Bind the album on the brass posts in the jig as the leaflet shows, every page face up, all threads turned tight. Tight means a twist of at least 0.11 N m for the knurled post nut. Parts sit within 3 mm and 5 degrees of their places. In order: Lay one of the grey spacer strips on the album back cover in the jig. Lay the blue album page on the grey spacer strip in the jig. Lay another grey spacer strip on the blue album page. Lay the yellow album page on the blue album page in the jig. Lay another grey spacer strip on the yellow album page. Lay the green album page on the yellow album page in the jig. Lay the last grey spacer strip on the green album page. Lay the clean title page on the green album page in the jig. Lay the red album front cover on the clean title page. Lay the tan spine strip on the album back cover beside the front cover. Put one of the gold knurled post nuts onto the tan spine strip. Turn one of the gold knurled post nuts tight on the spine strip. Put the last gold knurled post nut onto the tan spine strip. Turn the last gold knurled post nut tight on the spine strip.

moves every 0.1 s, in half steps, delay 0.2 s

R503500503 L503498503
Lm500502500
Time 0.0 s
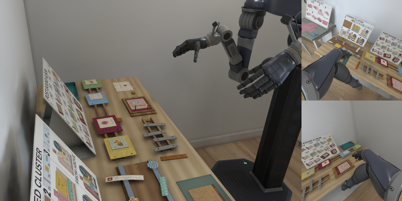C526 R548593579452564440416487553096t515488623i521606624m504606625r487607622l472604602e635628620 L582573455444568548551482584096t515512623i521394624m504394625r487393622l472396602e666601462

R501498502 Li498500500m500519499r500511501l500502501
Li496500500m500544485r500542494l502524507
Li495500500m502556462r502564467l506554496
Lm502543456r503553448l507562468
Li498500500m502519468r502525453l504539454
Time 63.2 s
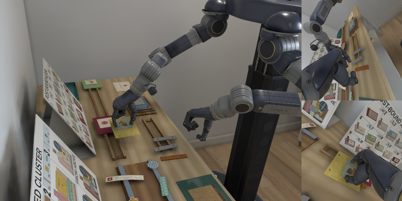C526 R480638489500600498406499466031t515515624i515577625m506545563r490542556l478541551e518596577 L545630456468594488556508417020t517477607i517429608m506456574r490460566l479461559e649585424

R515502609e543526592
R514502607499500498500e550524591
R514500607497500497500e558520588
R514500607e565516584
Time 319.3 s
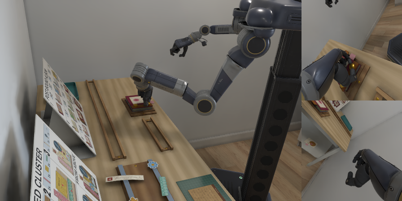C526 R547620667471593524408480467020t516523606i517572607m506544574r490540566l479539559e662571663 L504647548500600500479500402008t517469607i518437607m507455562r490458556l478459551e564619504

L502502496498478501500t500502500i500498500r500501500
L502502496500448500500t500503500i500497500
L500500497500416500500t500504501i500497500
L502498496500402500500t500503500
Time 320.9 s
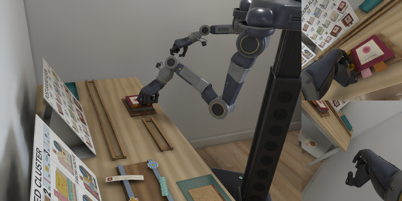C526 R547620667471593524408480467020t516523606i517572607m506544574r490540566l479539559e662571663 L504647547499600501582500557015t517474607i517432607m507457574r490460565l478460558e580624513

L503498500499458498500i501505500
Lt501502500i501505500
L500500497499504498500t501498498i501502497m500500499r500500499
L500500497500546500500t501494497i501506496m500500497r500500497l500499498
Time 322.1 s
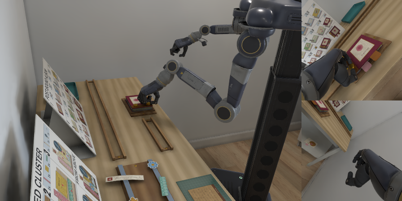C526 R547620667471593524408480467020t516523606i517572607m506544574r490540566l479539559e662571663 L504647547501600499600499492008t519470606i518438608m507457569r490460561l479461555e589627504

L500500500502606499500
L500502500502608499500
L500502500502610499500m500499498r499499499l500499499
L500502500499608498500
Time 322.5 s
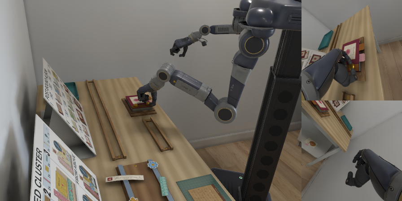C526 R547620667471593524408480467020t516523606i517572607m506544574r490540566l479539559e662571663 L504647547500600499556499417008t518470607i518438608m507457565r490459557l479460552e581626503

L502502499499604498500
L502502499500568497500m500499499r500499499l500499499
L502502496500526497500
hold
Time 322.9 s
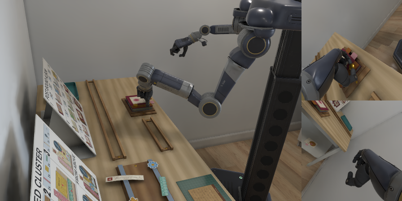C526 R547620667471593524408480467020t516523606i517572607m506544574r490540566l479539559e662571663 L504647548499600499489499401008t519470607i518438608m507456563r490459557l478459552e567621503

hold
L503502497499498498500t499493497i501508496r500499500
L503502497499494498500t500497499i501503499
L500500497499488498500t500501500i500499500r500501500
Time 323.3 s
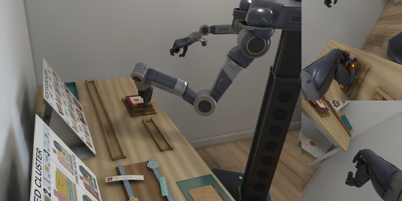C526 R547620667471593524408480467020t516523606i517572607m506544574r490540566l479539559e662571663 L504647548500600500478500402008t518470607i518438608m507455563r490458556l478458551e564619503

L500500497500478497500t500502500i500498500r500501500
L503500497500448500500t500504500i499497500
L502500496500416500500t500505500i500496500
L502498496500402500500i500497500
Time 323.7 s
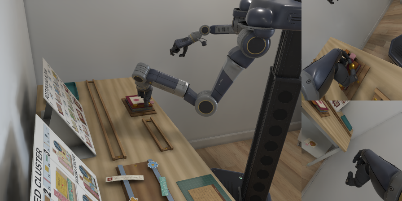C526 R547620667471593524408480467020t516523606i517572607m506544574r490540566l479539559e662571663 L504647548501600500492500400011t518471607i518436608m507455563r490458556l478458551e569622503

L502496496501400502500t500501500i500497500m500501504r500500503l500501503
L503498497501400502500t499499500i499499500m500502507r500501503
L503498497500400500500m500501508r500501507l501502506
L503498497498400501500m500500507l500501503
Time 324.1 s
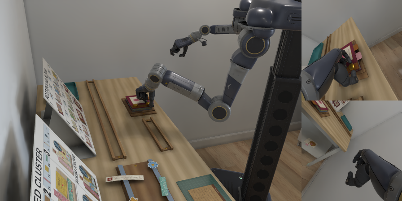C526 R547620667471593524408480467020t516523606i517572607m506544574r490540566l479539559e662571663 L504647547501600500561499421016t518475607i518432608m507455565r490458558l478459552e585627503

L503500497498400501500l500500503
L503500497500400500500m500500503r500500502l500500502
L503500500500400500500r500500502
L502500499498400501500r500500502
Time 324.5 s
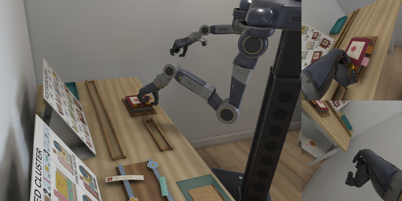C526 R547620667471593524408480467020t516523606i517572607m506544574r490540566l479539559e662571663 L504647547501600500599499484015t517474607i517432608m507456573r490459563l478460557e589627504

L502500499497398500500l501500501
L504500499499398498500
L504498499499404498500t500496500i501505500l501501501
L503498500499430498500t500490500
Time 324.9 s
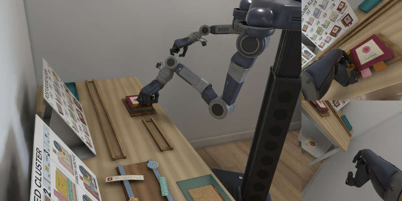C526 R547620667471593524408480467020t516523606i517572607m506544574r490540566l479539559e662571663 L504647547500600500582500557015t517474607i517432608m507456574r490459565l478460558e579624513

L502498499499458498500t500495500i501506500
L502500496t500503499i501506499
L502500496500504500500t500501498i500504498
L502500496500546500500t501495497i501506496m500500497r500500497l500499498
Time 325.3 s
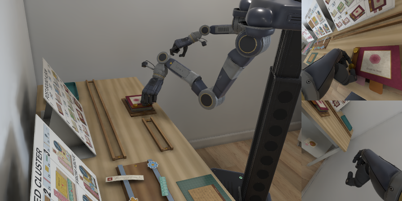C526 R547620667471593524408480467020t516523606i517572607m506544574r490540566l479539559e662571663 L505647547500600500549500587009t517470608i518436609m507456574r490459566l479461559e574621520

L502500499500586500500t501490496i501507496
L500498497500604500500m500500497r500500497l501500497
L500498497500608500500t501490496i502509496m500500497r500500497l501500498
L499498498500608500500t500491496m500500497l501500498
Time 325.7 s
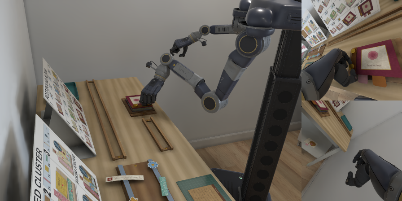C526 R547620667471593524408480467020t516523606i517572607m506544574r490540566l479539559e662571663 L505647547501600500575500566009t518471606i518438607m507456572r490459564l479460558e579624514

L499498498500608500500m500500497r500500497l500500498
L499500498502606499500m500500497r500500497l500500498
L499500498503604500500
L499500498503604500500m500500497r500499497l500499498
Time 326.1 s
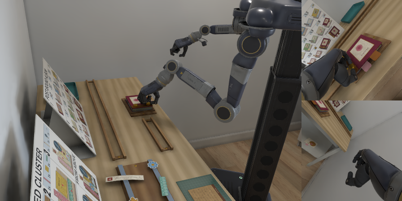C526 R547620667471593524408480467020t516523606i517572607m506544574r490540566l479539559e662571663 L504647547501600499598499481008t519470606i519438608m507456568r490460560l479460555e590628503

L498500501500606500500
L498502501500608500500
L500502500502608499500i501510495m500499498r499499499l500499499
L501502502500608497500
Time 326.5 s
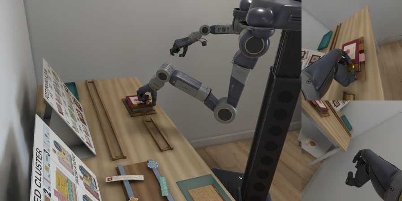C526 R547620667471593524408480467020t516523606i517572607m506544574r490540566l479539559e662571663 L504647547500600499555499417008t519469606i519438608m507456565r490459557l479460552e581626503

L501502502500604497500
L502502499500568497500r500499499l500499499
L500500497500526497500
hold
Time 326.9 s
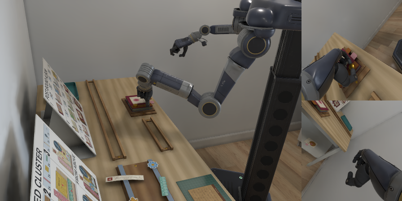C526 R547620667471593524408480467020t516523606i517572607m506544574r490540566l479539559e662571663 L504647548500600499483499402008t519470606i518438608m507455563r490458557l478459552e564619503

hold
Lt498495498i501507497
Lt499497499i501504499
L502502499500498500500t501500500i500501500
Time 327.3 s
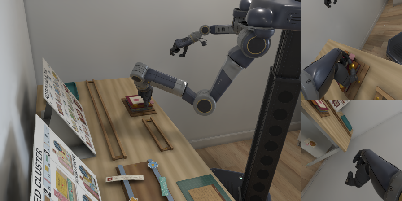C526 R547620667471593524408480467020t516523606i517572607m506544574r490540566l479539559e662571663 L504647548501600499477500403008t519469606i518438608m507455563r490457556l478458551e563619503

L502502499500492500500t500502500i500499500
L502500499501486502500t500503501i500497500
L502498499501464502500t499504500i499496499
L502498496500430500500t500504501
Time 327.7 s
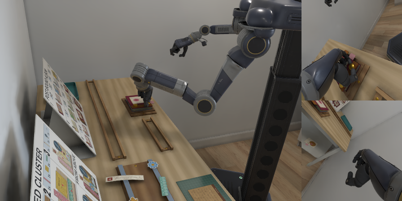C526 R547620667471593524408480467020t516523606i517572607m506544574r490540566l479539559e662571663 L504647548501600499480500402009t519470607i518437608m507455563r490457556l478458551e564619503

L503498495502408499500t500503499
L503498495501402502500t499500499i500498500m500501505r500500503l501502503
L502498496501400502500m500502507r500501504l500501503
L502498499500400500500m500502508r500502507l500501504
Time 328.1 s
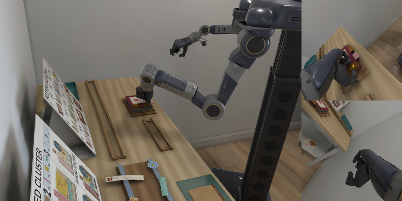C526 R547620667471593524408480467020t516523606i517572607m506544574r490540566l479539559e662571663 L504647547501600500535500406016t519475607i517433607m507455563r490457556l478458551e580626503

L503498497500400500500m499500506r500501504l500501502
L503498497500400500500m499499504r500500504l501503504
L503500497500400500500r500500502l501502503
L503500500500400500500m500500502r500500502l501501503
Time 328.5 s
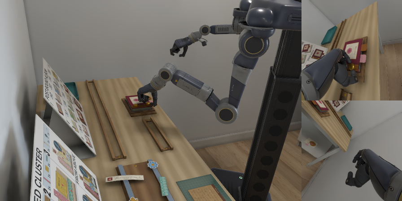C526 R547620667471593524408480467020t516523606i517572607m506544574r490540566l479539559e662571663 L504647547501600500590499456015t518474606i517432608m506457572r490459562l478460555e590628502

L503500500500400500500r500500502
L502500499500400500500r500500502
L502500499499398498500l500499501
L503500497499398498500r500501501
